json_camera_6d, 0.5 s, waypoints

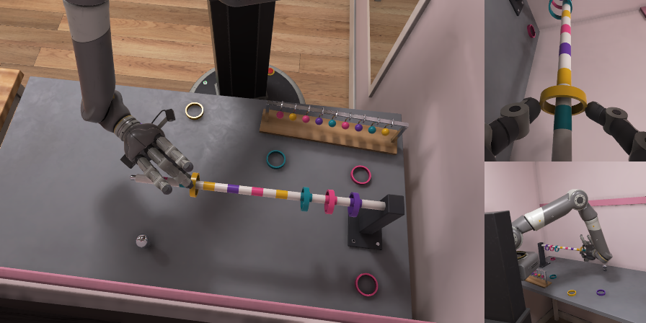R -126 46 825, 75 65 -12, -4 -13 -99, 51, tips 0 -41 176, 30 108 170, 0 34 178, -30 110 169. Base. Camera 1784, 0 -38 -92
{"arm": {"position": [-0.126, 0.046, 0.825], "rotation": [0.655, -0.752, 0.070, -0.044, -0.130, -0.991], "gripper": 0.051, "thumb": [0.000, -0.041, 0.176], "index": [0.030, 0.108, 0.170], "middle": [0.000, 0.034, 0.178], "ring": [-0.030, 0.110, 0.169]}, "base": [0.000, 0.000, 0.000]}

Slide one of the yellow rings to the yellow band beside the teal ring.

{"arm": {"position": [0.009, 0.060, 0.819], "rotation": [0.661, -0.747, 0.071, -0.037, -0.127, -0.991], "gripper": 0.036, "thumb": [0.000, -0.037, 0.175], "index": [0.030, 0.113, 0.166], "middle": [0.000, 0.028, 0.176], "ring": [-0.030, 0.110, 0.169]}, "base": [0.000, 0.000, -0.001]}
